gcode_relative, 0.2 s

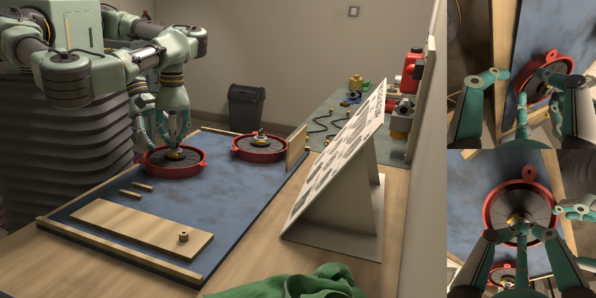R 453 -195 88, 0 0 -100, -31 95 0, 2, tips 0 -8 147, 7 1 146, -9 7 146. L 384 -138 48, 42 -26 -87, 85 46 26, 50, tips 0 36 146, 27 -16 146, -28 -15 146. Base. Camera 768 -1119 452, -18 91 -37, 98 20 3

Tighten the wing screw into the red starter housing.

T1 G91 G1 X1.0 Y1.5 Z-0.1 A0.0 B0.1 C-25.1 S0.0
T2 G91 G1 X0.0 Y0.0 Z0.0 A0.0 B0.0 C0.0 S50.6
